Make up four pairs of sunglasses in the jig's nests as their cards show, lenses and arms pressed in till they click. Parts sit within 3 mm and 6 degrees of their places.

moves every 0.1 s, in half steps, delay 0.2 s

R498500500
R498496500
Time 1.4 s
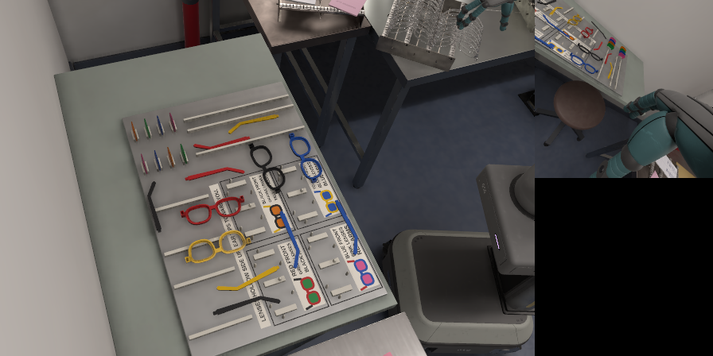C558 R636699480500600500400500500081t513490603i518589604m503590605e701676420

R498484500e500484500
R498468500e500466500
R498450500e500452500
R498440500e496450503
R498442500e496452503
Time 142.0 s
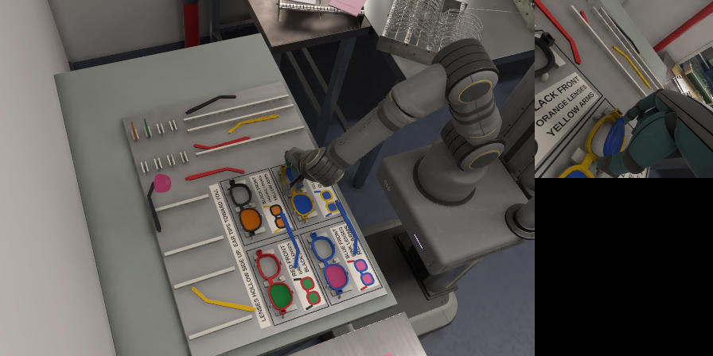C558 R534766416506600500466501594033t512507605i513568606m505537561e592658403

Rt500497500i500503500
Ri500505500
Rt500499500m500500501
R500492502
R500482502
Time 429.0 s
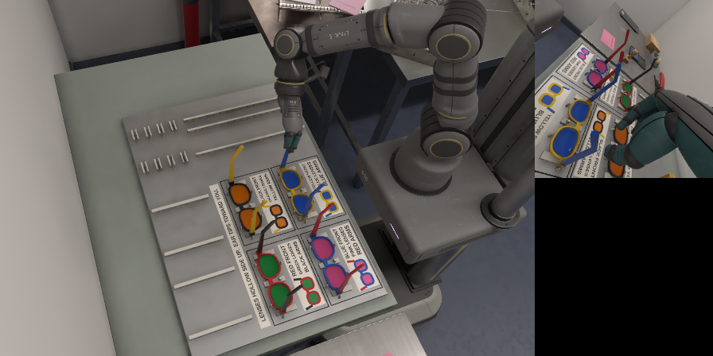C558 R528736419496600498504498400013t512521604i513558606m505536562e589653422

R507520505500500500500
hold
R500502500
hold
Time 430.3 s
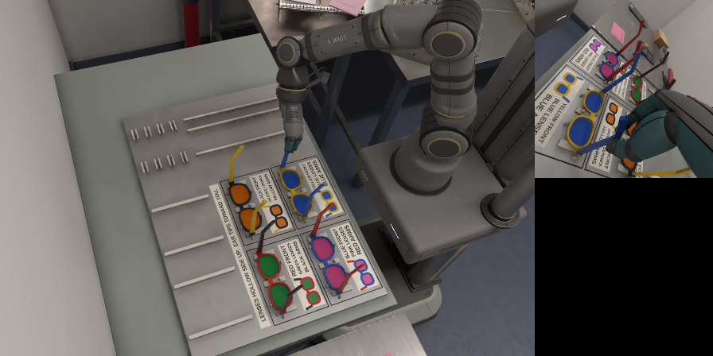C558 R529743421494600502506502400001t513529605i513549606m505536562e588653423

Rt500503499i500496499
Rt501510496i502490496m500500499
R494500503499500494500t502520491i504480490m500500497
R490500503496500488500t503526487i505475486
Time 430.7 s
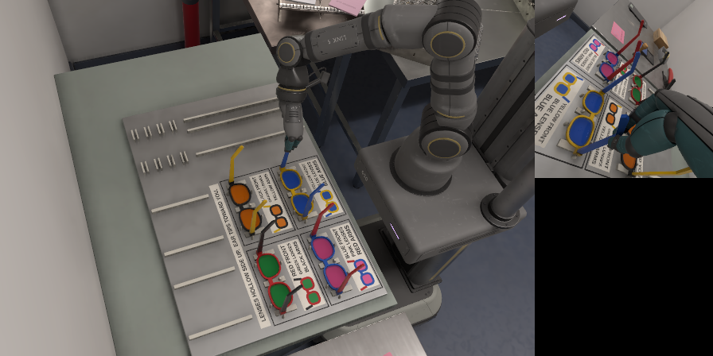C558 R529743421494600502506502400000t513531605i514545606m505536562e588653423

R490500503m500500497
Rm500500497
Rt505525488
Rm500500497
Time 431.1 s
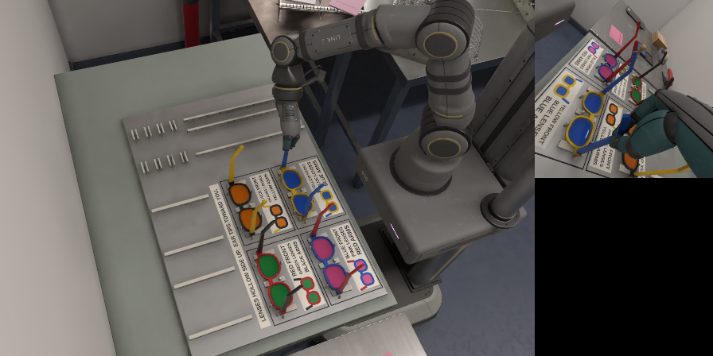C558 R528743422499600500506500400000t512533604i514543605m505536559e585654424

hold
hold
Rm500500498
hold
hold
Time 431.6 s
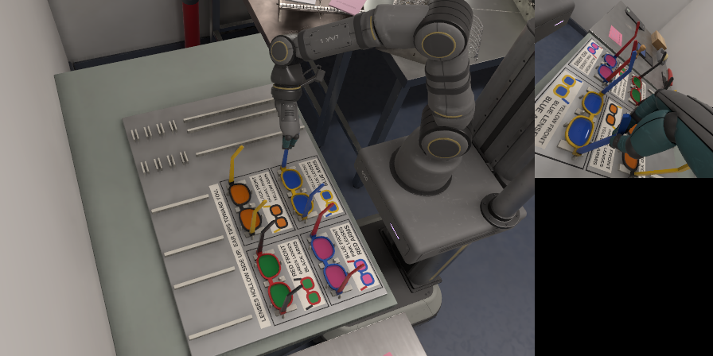C558 R528743422499600500506500400000t512533604i514543605m505537555e585654424

R501500504500498498500m500501499
R501500506
R501504504500498500500
R500510502500498500500
R500512500
R500516500
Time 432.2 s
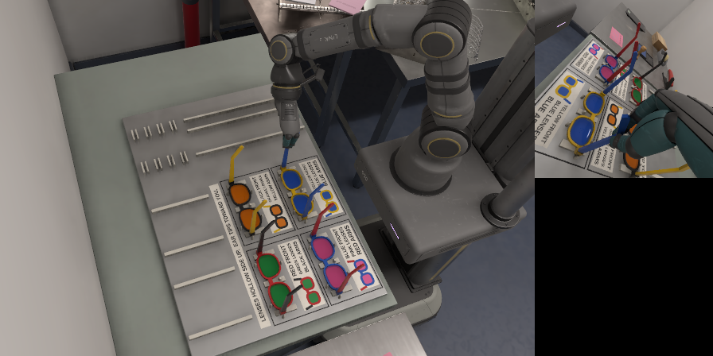C558 R528743422500600500507500400000t512533604i514543605m505538553e585655424

R500518500
R500518500
hold
hold
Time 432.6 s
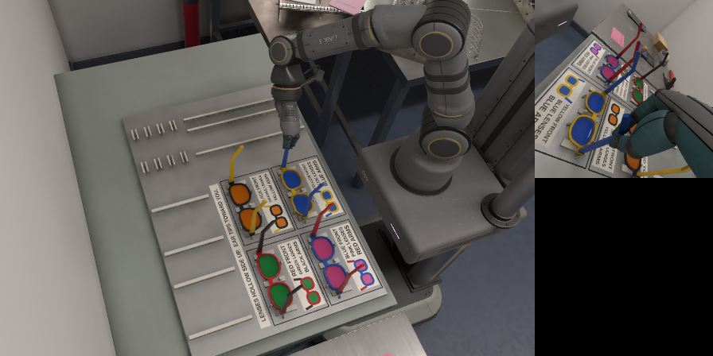C558 R529744422500600500508500400000t512533604i514543605m505538553e584655425

R498510500
R498504500
R498500500
R498496500
hold
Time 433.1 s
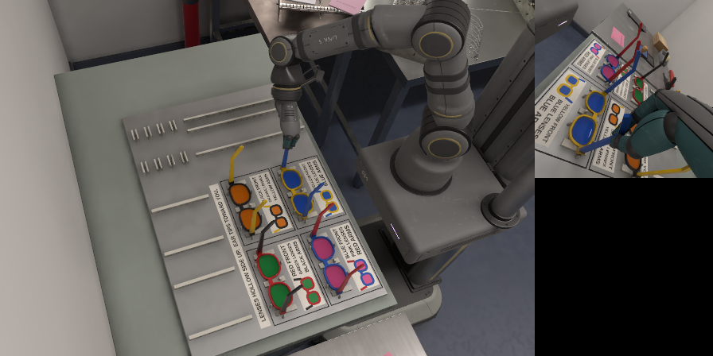C558 R529744423500600500508500400000t511533604i514543605m505538553e584655425

hold
hold
Rt502513495i502487494
Rt501500500i500499500
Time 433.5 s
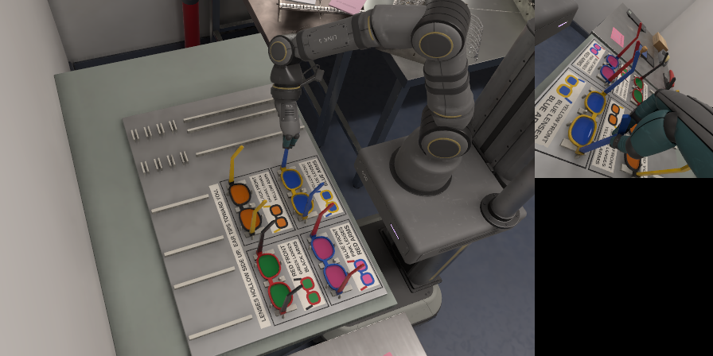C558 R528744423500600500508500400000t511533604i514543605m505538553e584655424

Rt500499500i499501500
R500500500t499498500i497502500
Ri499502499
Rt500498499i499502499
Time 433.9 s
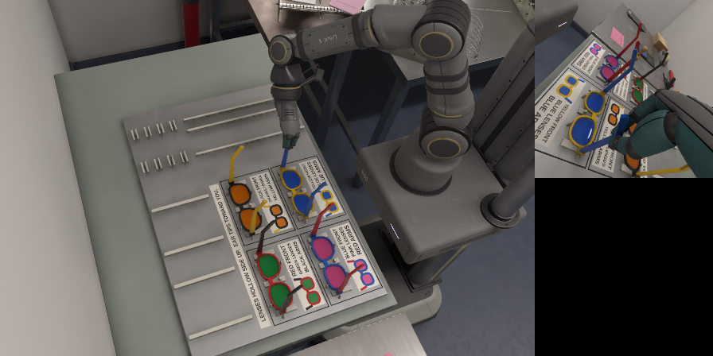C558 R528744423500600500508500400000t512531604i515545606m505538553e584655425

Rt500492500i498510499m500499503
Rt501487500i498515500m500500504
Rt501483501i499518501m500498504
Rt501485500i500515500m500500505
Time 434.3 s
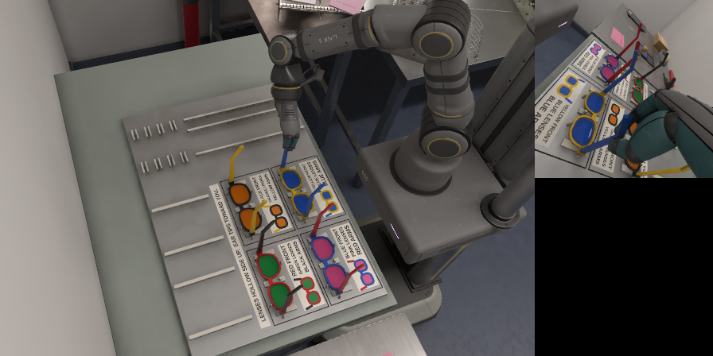C558 R529744423500600500508500400005t511526604i514551605m505537555e584655424

Ri500509500m500500505
hold
Rt500498500
Rm500500501
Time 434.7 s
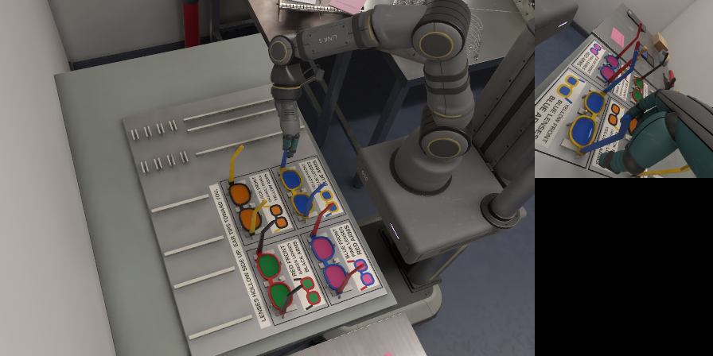C558 R529744423500600500508500400030t513510604i513569605m505537561e584655424

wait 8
R498494498
R498482498
R496466499
R496450499
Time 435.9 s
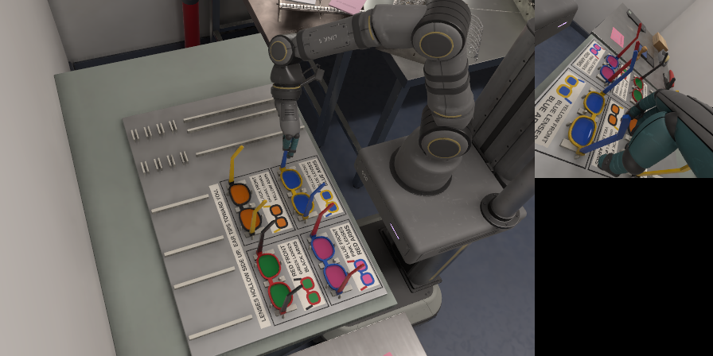C558 R528743422500600500508500400031t512509604i513569605m505536562e585655424

R498430500
R509412503
R522402509
R537402515
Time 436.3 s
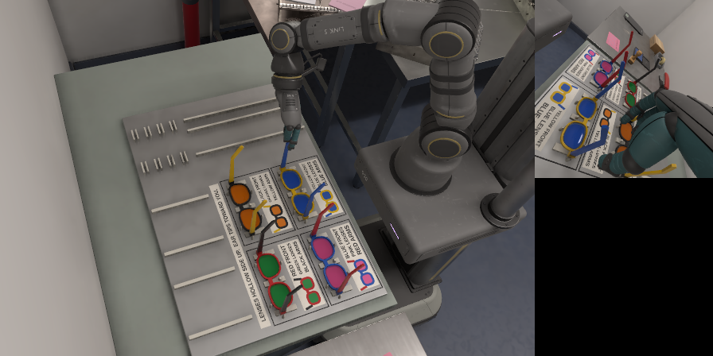C558 R528733422500600500508500400031t512509604i513569605m505536562e588653423

R543412518
R543428518
R532452513
R515476506
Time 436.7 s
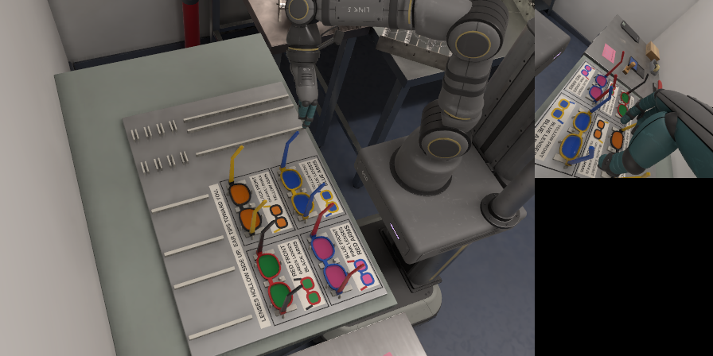C558 R535716425499600500507500400031t512509604i513569605m505536562e598651421

R504492501
hold
hold
R498500500i500501500
Rt514507501i500509499m500500505
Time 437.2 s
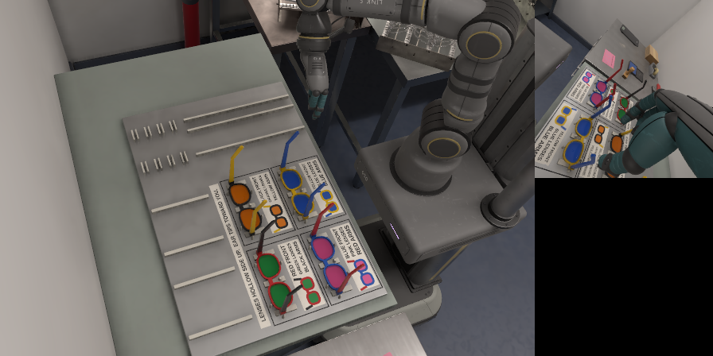C558 R538711426500600500508500400031t512509604i513569605m505536562e603650420

Rt535524495i503524495m499509526
Rt544543482i506539486m498545542
Rt531557467i507536483m498582524
Rt498559461i507526483m500581495
Rt487540472
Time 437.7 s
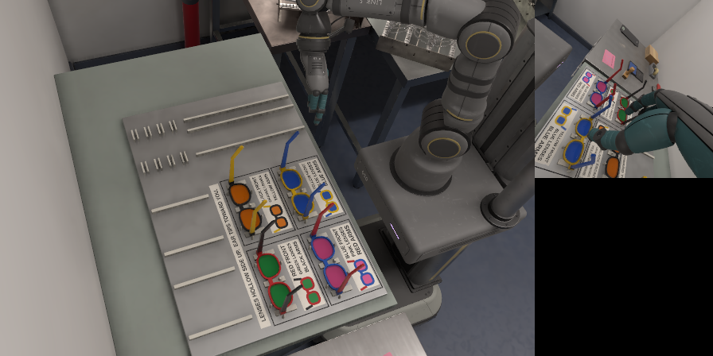C558 R538711426500600500508500400028t546529600i515593601m504547591e603650420

Rt489519486i502503497m501510493
Rt496502500i498492507m500494505
Rt498487509i492466521m499462517
Rt491475512i493441521m500427500
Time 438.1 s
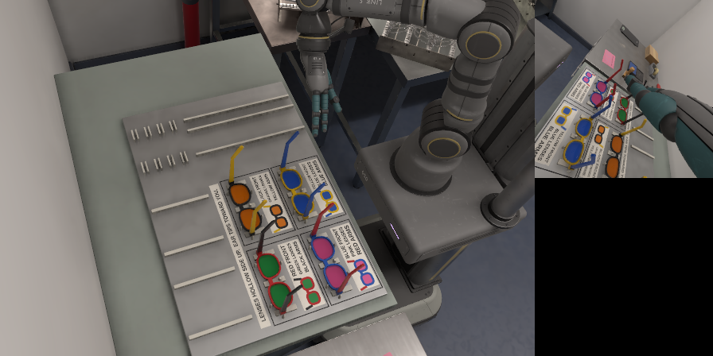C558 R538711426500600500508500400023t550586562i522618584m504625589e603650420

Rt480465506i496435511m502425468
Rt474465497i499457501m502454461
Rt480474494i501476496
Rt488486496i500492498m500497492
